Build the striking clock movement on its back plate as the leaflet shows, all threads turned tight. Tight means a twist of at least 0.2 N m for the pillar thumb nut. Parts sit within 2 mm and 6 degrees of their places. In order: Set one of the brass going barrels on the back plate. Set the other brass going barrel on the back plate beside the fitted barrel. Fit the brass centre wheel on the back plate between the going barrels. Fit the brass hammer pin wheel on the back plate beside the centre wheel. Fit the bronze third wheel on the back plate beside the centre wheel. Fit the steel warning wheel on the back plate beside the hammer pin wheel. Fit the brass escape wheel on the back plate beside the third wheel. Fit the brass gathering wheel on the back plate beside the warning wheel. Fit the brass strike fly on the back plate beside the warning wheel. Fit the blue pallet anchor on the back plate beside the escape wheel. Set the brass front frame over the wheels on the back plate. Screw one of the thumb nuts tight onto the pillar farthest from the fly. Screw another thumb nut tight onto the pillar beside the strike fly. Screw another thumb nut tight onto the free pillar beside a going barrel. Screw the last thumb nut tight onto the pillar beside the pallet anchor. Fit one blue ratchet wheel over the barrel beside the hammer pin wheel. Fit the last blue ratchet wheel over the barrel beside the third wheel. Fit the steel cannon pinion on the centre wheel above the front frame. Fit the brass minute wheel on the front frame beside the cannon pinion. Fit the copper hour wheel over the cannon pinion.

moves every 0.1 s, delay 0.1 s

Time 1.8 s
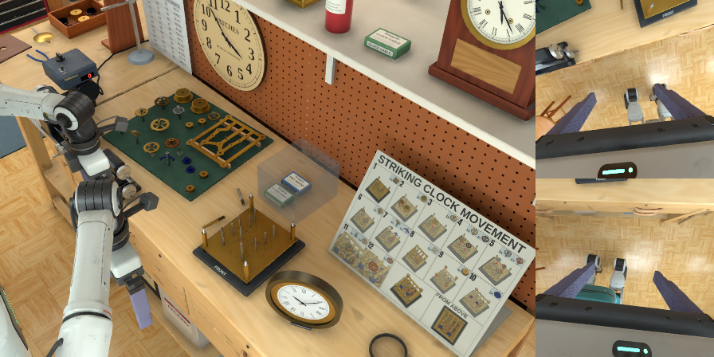C545 R435730405500600500557500418128e439678331 L405743478500600500557500418128e336689503

hold
R500498500 L500498500
R500493500e500493500 L500493500e500493500
R500486500e500485500 L500486500e500485500
R500479500e500480500 L500479500e500480500
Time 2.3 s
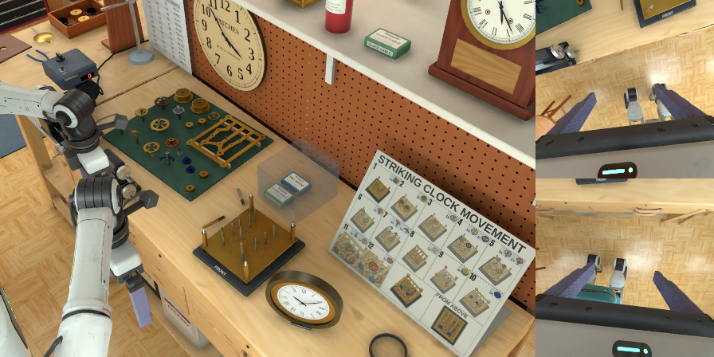C545 R435728405500600500557500418128e439677331 L405741478500600500557500418128e336688503

R500475500e499479501 L500475500e501478499
R500475500e499479501 L500475500e501478499
R500479500e500479500 L500478500e500479500
R500479500e500479500 L500479500e500479500
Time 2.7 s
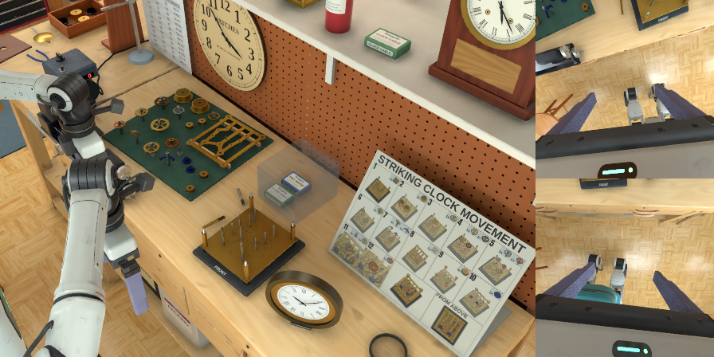C545 R435718405500600500557500418128e439668331 L405730478500600500557500418128e336679503

R500479500e500479500 L500480500e500479500
R500480500e500479500 L500481500e500480500
R500480500e500480500 L500480500e500480500
R500481500e500480500 L500481500e500480500
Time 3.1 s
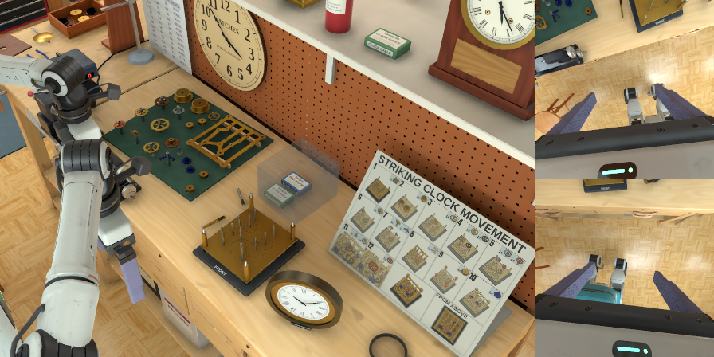C545 R435709405500600500557500418128e439659331 L405722478500600500557500418128e336670503

R500480500e500480500 L500480500e500480500
R500481500e500480500 L500480500e500480500
R500483500e501481500 L500483500e500481501
R500489500e502483499 L500489500e500484502
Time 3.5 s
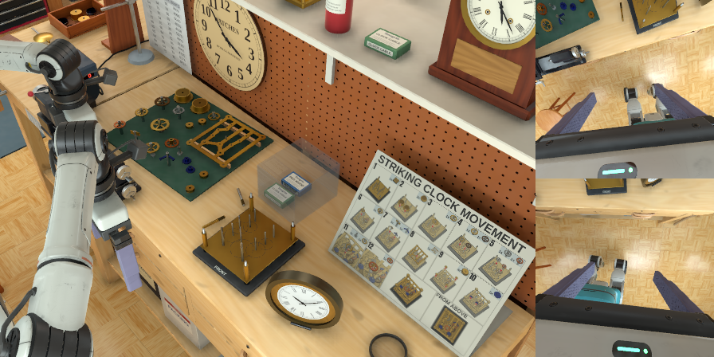C545 R435700405500600500557500418128e439650331 L405713478500600500557500418128e336661503

L500496500
hold
hold
hold
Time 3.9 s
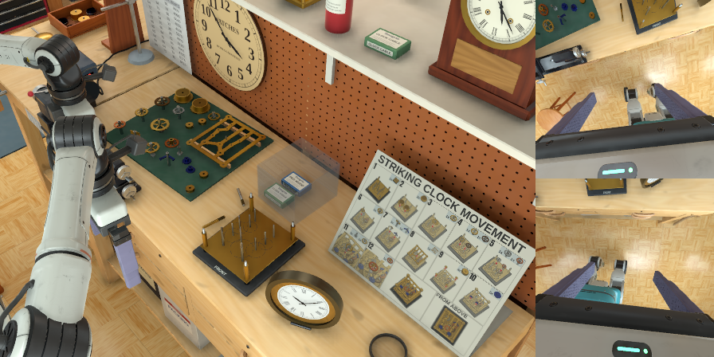C545 R435699405500600500557500418128e439646331 L405711478500600500557500418128e336657503

hold
hold
B502500505
B504500512
B507500520
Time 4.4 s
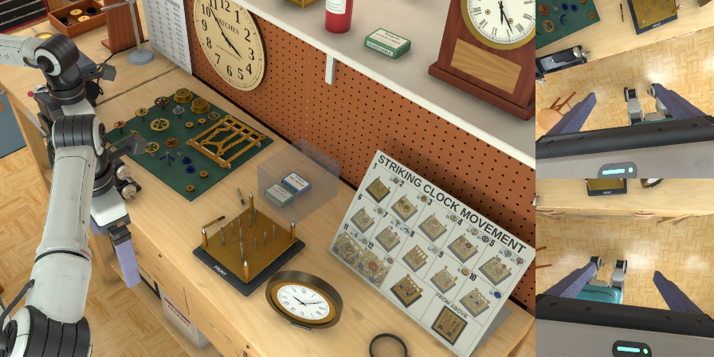C545 R435698405500600500558500418128e440646332 L405711478500600500558500418128e336657503

R500500501 B510500527
B514500535
L499500501 B516501543
B518501549
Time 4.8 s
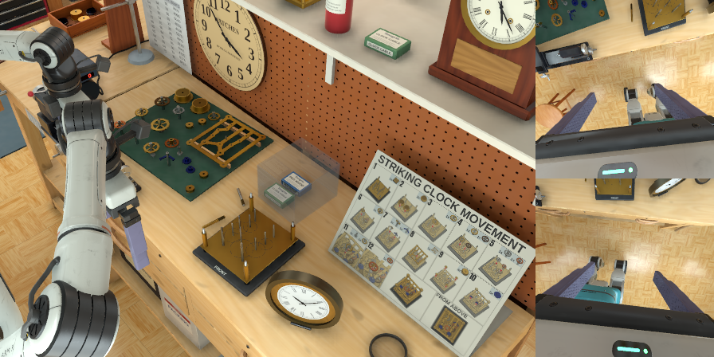C545 R437698415500600500564500423128e447646342 L401711485500600500564500423128e330657505

B520501555
B523501561
R500500501 B525502566
B526502571
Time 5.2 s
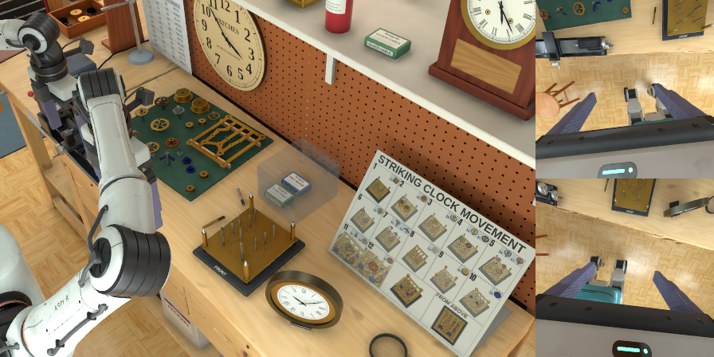C545 R438698435500600500576500435128e460646365 L390711499500600500576500435128e317657507

B527502575
B528502578
B530502580
B530502582
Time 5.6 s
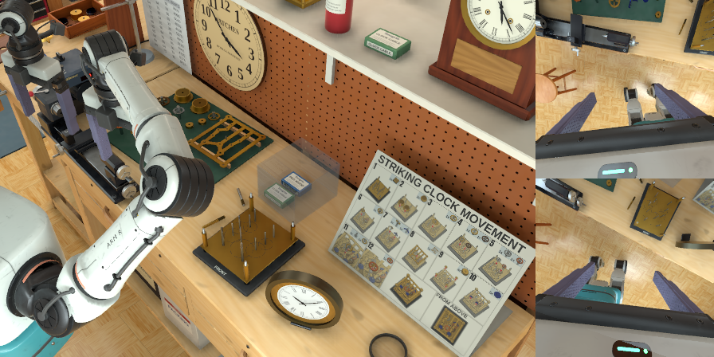C545 R433698463500600500588500453128e470646400 L373711514500600500588500453128e299657505

B530502582
B530502582
B531502582
B530503581
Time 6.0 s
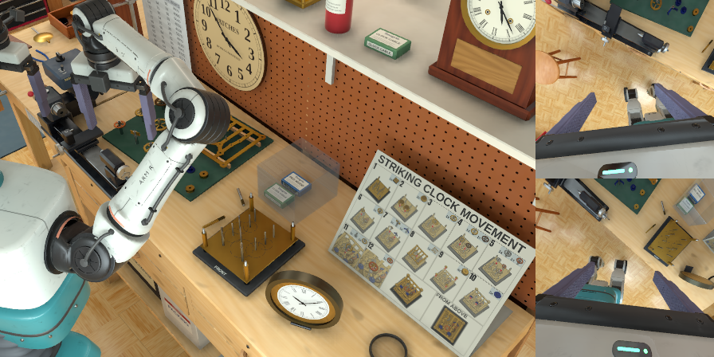C545 R421698492500600500597500477128e473646439 L350711526500600500597500477128e281657499

B529503579
B528502576
B526501572
B525501567
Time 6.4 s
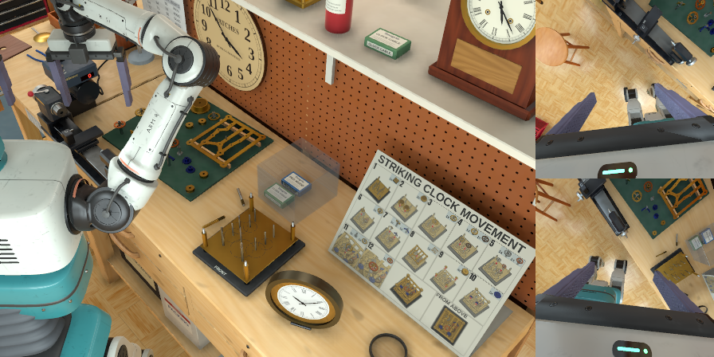C545 R403698516500600500600500501128e466646477 L326711533501600500600499501128e265657490

B523501562
B521501557
B519501551
B516501545
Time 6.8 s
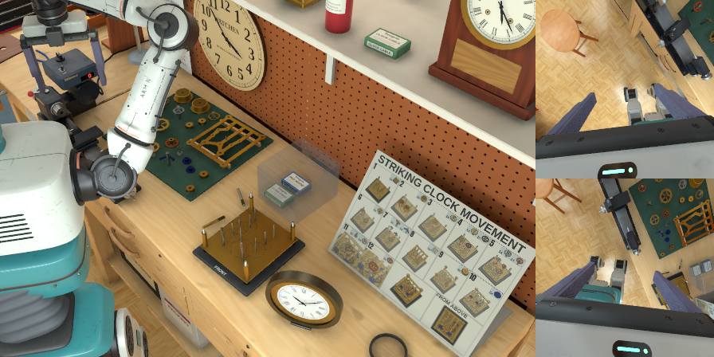C545 R385698531500600500598500520128e454646506 L306711533501600500598499520128e255657479

B514501537
B511501530
R501500500 L501500500 B508500522
B505500515
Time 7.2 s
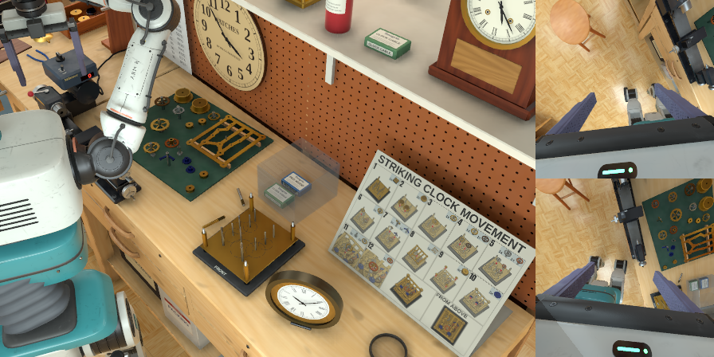C545 R372698539500600500595500531128e444646522 L294711531500600500595499531128e249657472

hold
B501500499
B500500492
R501500500 B500500487
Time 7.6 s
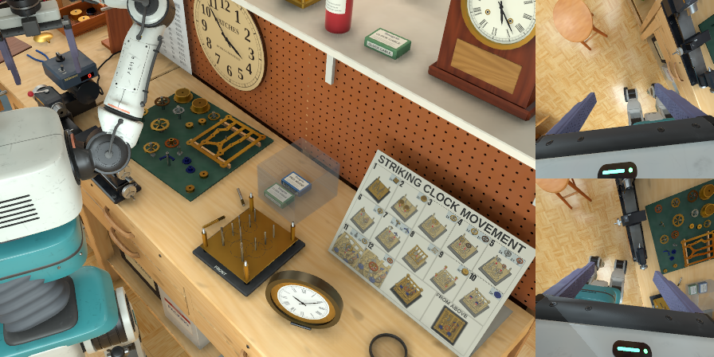C545 R370698541500600500594500533128e442646525 L291711531500600500594500533128e248657471

B500500481
B501500475
L501500501 B501500469
B501500463
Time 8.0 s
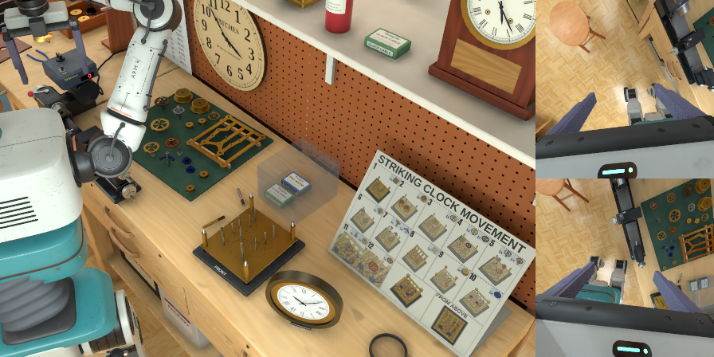C545 R375698540500600500596500528128e446646520 L296711535500600500596500528128e250657477

R501500500 B501500457
B502500452
B502500448
B501500443
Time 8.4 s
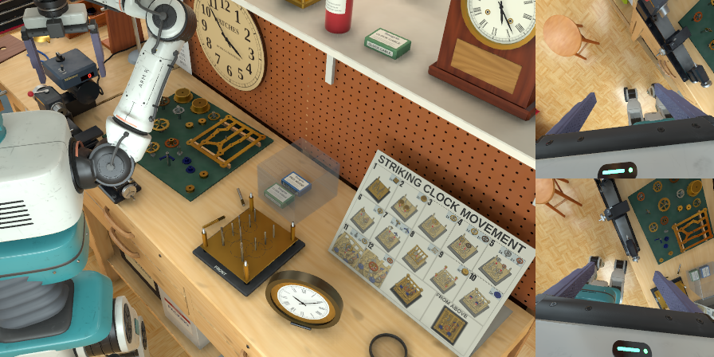C545 R387698538500600500599500516128e455646510 L308711543500600500599500516128e255657492

B501500439
L501499500 B502499435
B502499431
R501500500 B502500427
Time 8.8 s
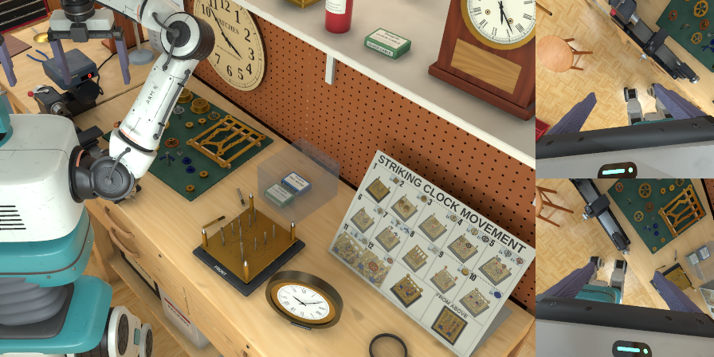C545 R403698533500600500600500497128e464646493 L326711553500600500600500498128e265657512

B502500424
B502500422
B502500419
B502500417
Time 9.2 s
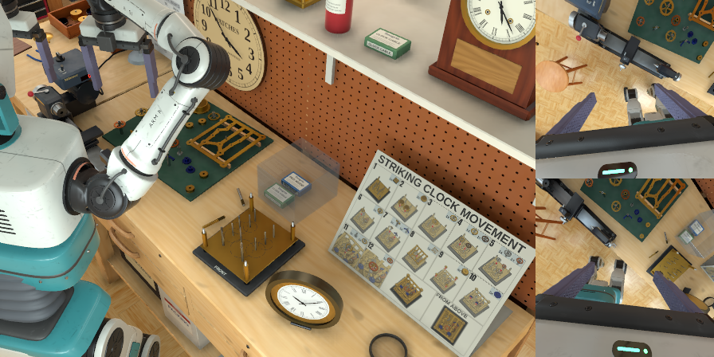C545 R421698523500600500597500475128e472646469 L351711559500600500597500475128e282657534

B502500416
B502500416
B502500415
B502500415
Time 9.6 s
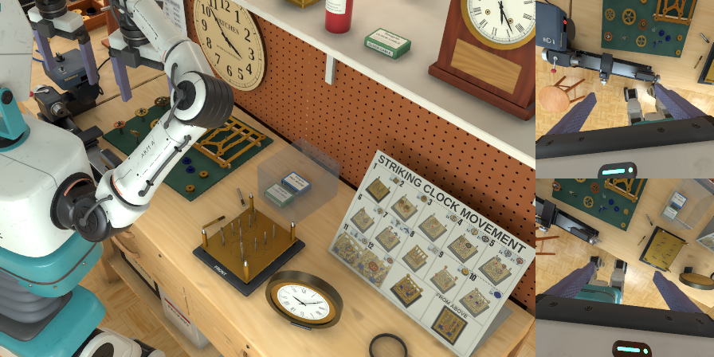C545 R438698507500600500587500451128e474646442 L380711560500600500587500451128e306657552

B502500415
B502499416
B502499417
B502500419
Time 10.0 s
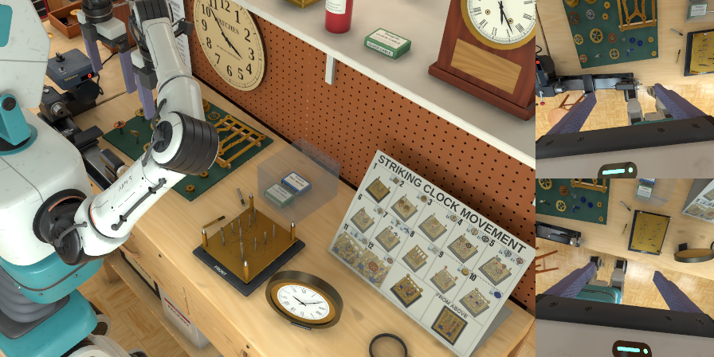C545 R451698486500600500572500430128e469646415 L407711553500600500572500430128e335657564

B502500421
B502500423
B502500426
B502500430
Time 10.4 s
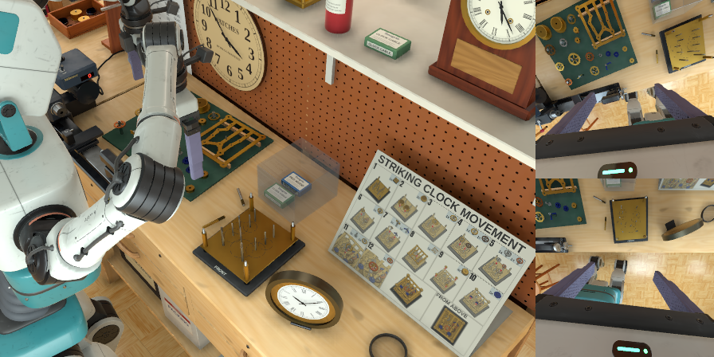C545 R457698465500600500553500415128e457646391 L431711540500600500553500415128e363657569

B502500434
B501500437
B501500441
B501500446
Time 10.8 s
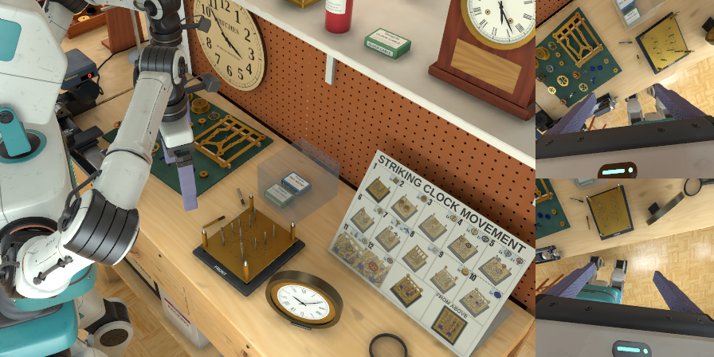C545 R459698446500600500535500406128e444646374 L449711525500600500535500406128e388657567

R500500501 B501500451
B501500456
B501500462
B501500468
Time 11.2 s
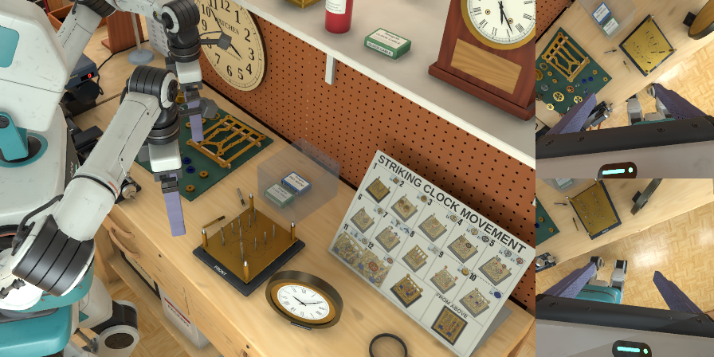C545 R457698432500600500520500402128e432646363 L459711511500600500520500402128e405657562

L499500501 B501500473
B501500478
B501500485
R500500501 B500500491
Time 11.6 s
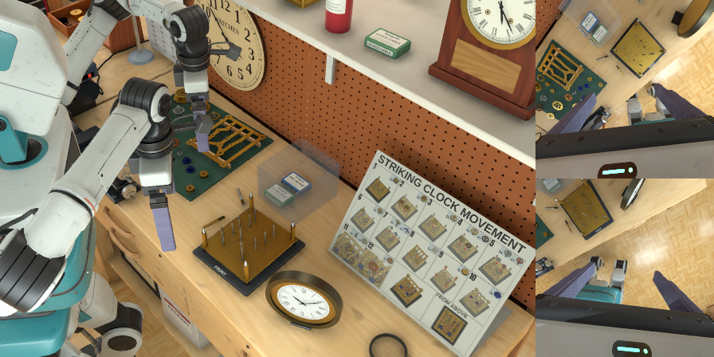C545 R455698425500600500511500401128e424646358 L464711503500600500511500401128e415657559

hold
hold
hold
hold
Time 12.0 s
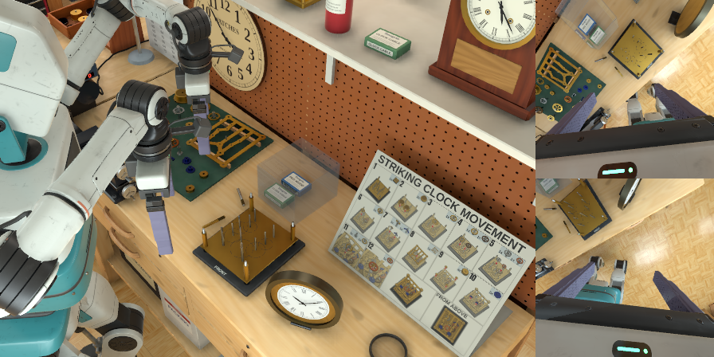C545 R455698424500600500510500400128e423646358 L465711502500600500510500400128e417657558

R500500498 L498505510500500500460
R499500496 L496511522500499500460
R498500493 L495517535500496500460
R497500490 L494521543500493500460
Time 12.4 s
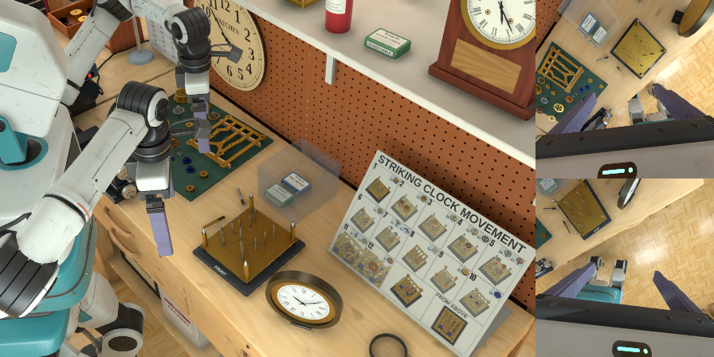C545 R455698423500600500510500400128e423646357 L464713506500600500511500401116e415659562

R496500486 L492524550500490500474e474521532
R496500483 L491526555500487500500e470523532
R495500480 L491527558500486500500e468526530
R495500478 L491527558501487501500
